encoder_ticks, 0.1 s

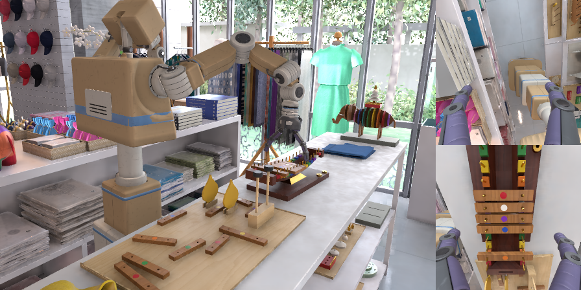R joints 118 7 119 93 55 30 -101, 341 -523 130, -8 0 -100, 1 -100 0, 126, tips 0 -90 137, 0 87 138. L joints 130 35 -104 118 -84 33 -99, 332 240 255, 0 0 -100, 0 -100 0, 126, tips 0 75 146, 0 -74 147. Torso joints 565. Base. Camera -756 -1220 498, 70 67 -25, 69 -72 1
3389,2128,3402,3104,2676,2386,895,126,0,-90,137,0,87,138,3525,2444,870,3389,1096,2418,923,126,0,75,146,0,-74,147,565,0,0,2048

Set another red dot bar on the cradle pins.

3421,2177,3364,3138,2667,2383,901,126,0,-91,136,0,90,136,3525,2443,870,3388,1096,2418,922,126,0,75,146,0,-74,147,565,0,0,2048
